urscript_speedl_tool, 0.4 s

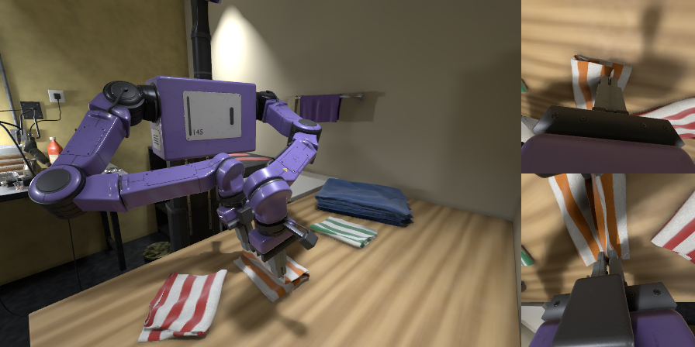R -31 348 568, 26 97 3, -78 23 -58, 9. L 43 350 464, 14 97 20, -79 23 -57, 3. Base. Camera 1230, 0 26 97, 100 -1 0

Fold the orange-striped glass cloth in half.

speedl(in_tool([-0.005, 0.033, 0.053, 0.05, 0.00, 0.01]), a=5) # right
rq_move(252) # right
speedl(in_tool([0.004, 0.036, 0.051, 0.06, 0.00, -0.01]), a=5) # left
rq_move(255) # left
set_base([0.000, 0.000, 0.000])
